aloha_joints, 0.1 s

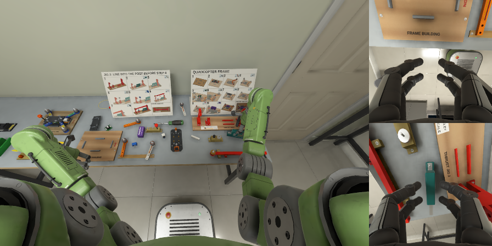R joints 18 5 51 55 123 145 118, 532 -346 84, 1 0 -100, 97 -24 0, 36, tips 18 -26 147, 18 26 147, -18 26 147, -18 -26 147. L joints 49 -21 74 61 116 152 158, 339 490 100, 0 0 -100, 0 -100 0, 30, tips 18 23 147, 18 -23 147, -18 -23 147, -18 23 147. Torso joints 722. Base. Head -2 54. Camera 107 -2 740, 59 -2 -81, -3 -100 0
[0.849, -0.361, 1.292, 1.064, 2.033, 2.654, 2.754, 0.24, 0.018, 0.023, 0.147, 0.018, -0.023, 0.147, -0.018, -0.023, 0.147, -0.018, 0.023, 0.147, 0.322, 0.090, 0.895, 0.961, 2.145, 2.523, 2.066, 0.28, 0.018, -0.026, 0.147, 0.018, 0.026, 0.147, -0.018, 0.026, 0.147, -0.018, -0.026, 0.147, 0.722, 0.000, 0.000, 0.000, -0.030, 0.938]

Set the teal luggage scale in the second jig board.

[0.849, -0.361, 1.292, 1.064, 2.033, 2.654, 2.755, 0.24, 0.018, 0.023, 0.147, 0.018, -0.023, 0.147, -0.018, -0.023, 0.147, -0.018, 0.023, 0.147, 0.323, 0.096, 0.868, 0.971, 2.163, 2.500, 2.083, 0.28, 0.018, -0.026, 0.147, 0.018, 0.026, 0.147, -0.018, 0.026, 0.147, -0.018, -0.026, 0.147, 0.722, 0.000, 0.000, 0.000, -0.030, 0.938]
